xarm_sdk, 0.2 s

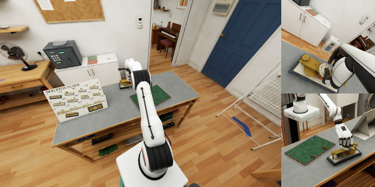R 868 -246 107, 0 -1 -100, 94 -34 0, 12, tips 24 43 155, 25 91 157, 9 62 105, -14 57 94, -30 56 84. Camera 12 113 783, 60 -36 -72, -52 -86 0
arm.set_servo_cartesian([867.5, -245.9, 106.7, 179.8, 0.3, 70.1])
arm.set_gripper_position(74)
arm.move_thumb(23.9, 43.1, 154.7)
arm.move_index(24.5, 90.9, 156.7)
arm.move_middle(9.2, 61.6, 105.3)
arm.move_ring(-13.8, 56.8, 93.9)
arm.move_little(-30.2, 55.8, 83.6)

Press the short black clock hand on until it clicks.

arm.set_servo_cartesian([873.2, -247.2, 106.0, 179.8, 0.3, 70.1])
arm.set_gripper_position(75)
arm.move_thumb(24.0, 42.4, 154.7)
arm.move_index(24.4, 90.9, 156.4)
arm.move_middle(9.2, 61.8, 105.2)
arm.move_ring(-13.9, 56.8, 94.0)
arm.move_little(-29.7, 55.4, 84.0)
